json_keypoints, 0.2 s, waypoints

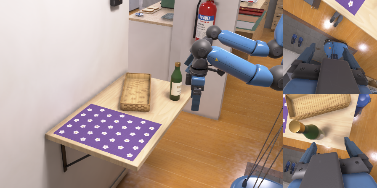R 573 -225 164, 49 3 -87, 4 -100 -1, 94. L 553 227 206, 0 0 -100, 0 -100 0, 94. Base. Camera 652 1350 828, 9 -87 -48, -99 -12 3
{"right": {"points": [514.2, -228.9, 268.2, 570.9, -168.0, 164.6, 575.8, -281.9, 163.0]}, "left": {"points": [553.3, 227.2, 326.2, 553.3, 170.1, 206.2, 553.3, 284.1, 206.2]}, "base": [0.0, 0.0, 0.000]}

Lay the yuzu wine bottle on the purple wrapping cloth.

{"right": {"points": [466.2, -191.4, 192.5, 562.1, -125.0, 129.0, 572.4, -238.5, 128.0]}, "left": {"points": [553.9, 226.9, 326.0, 553.9, 169.9, 205.9, 553.9, 283.9, 206.0]}}
